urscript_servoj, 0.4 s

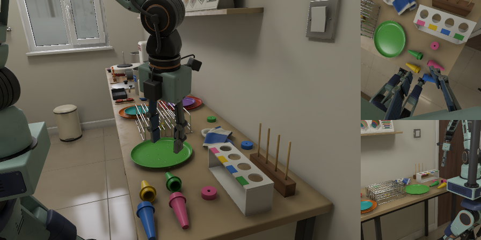R joints 26 15 0 115 14 55 -71, 408 -117 197, 1 22 -98, 61 -77 -17, 57. Torso joints 360. Base. Camera 284 -669 466, 26 89 -37, 95 -30 -5
servoj([0.4471, 0.2670, 0.0072, 2.0137, 0.2423, 0.9618, -1.2462])
rq_move(151)
set_torso([0.360])
set_base([0.000, 0.000, 0.0000])

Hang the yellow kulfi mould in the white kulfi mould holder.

servoj([0.5762, 0.3442, 0.0637, 2.0662, 0.3296, 0.9085, -1.6901])
